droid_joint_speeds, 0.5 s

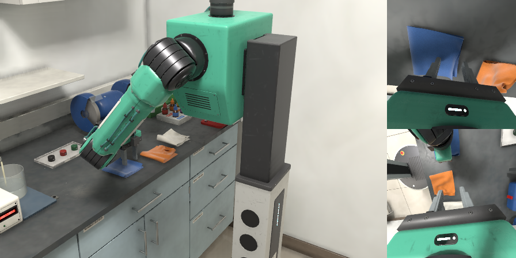R joints 95 48 -120 114 89 -52 -27, 502 -188 211, 0 24 -97, 100 0 0, 42. L joints 39 8 -71 83 39 -90 63, 494 -43 29, 0 0 -100, -4 -100 0, 54. Torso joints 800. Base. Camera -547 1127 832, 48 -78 -39, -85 -53 1

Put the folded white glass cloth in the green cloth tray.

[0.00, 0.00, 0.00, 0.00, 0.00, 0.00, 0.00, 0.62, 0.01, -0.01, 0.00, -0.01, 0.00, -0.01, 0.00, 0.51, 0.000, 0.000, 0.000, 0.000]
